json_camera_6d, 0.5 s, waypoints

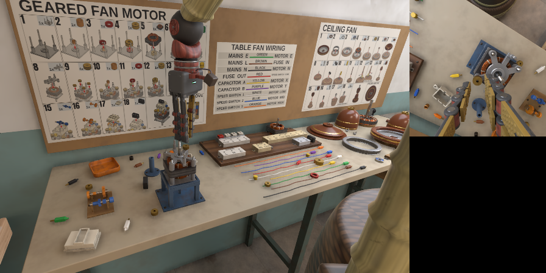R -56 -11 662, -4 91 41, -55 32 -77, 25. Camera 459, 4 -91 -41
{"arm": {"position": [-0.056, -0.011, 0.662], "rotation": [0.835, 0.256, -0.486, -0.548, 0.320, -0.773], "gripper": 0.025}}

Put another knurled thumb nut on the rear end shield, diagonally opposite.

{"arm": {"position": [-0.094, -0.010, 0.592], "rotation": [0.970, 0.125, -0.207, -0.240, 0.408, -0.881], "gripper": 0.034}}
